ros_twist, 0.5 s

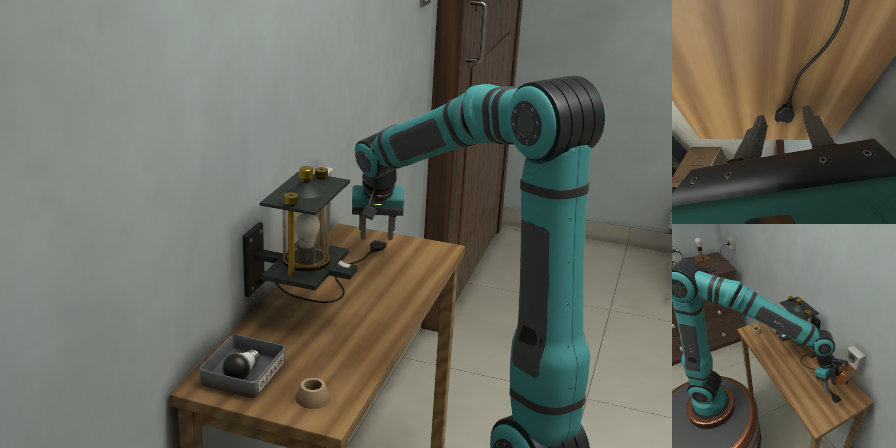R 370 -534 797, 1 -30 -95, 100 3 0, 50. Camera 335 1326 1662, 6 -91 -41, -100 -7 1

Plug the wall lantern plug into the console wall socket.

twist: {linear: {x: 0.002, y: -0.001, z: -0.012}, angular: {x: -0.16, y: -0.02, z: 0.00}}
gripper: {position: 0.050}
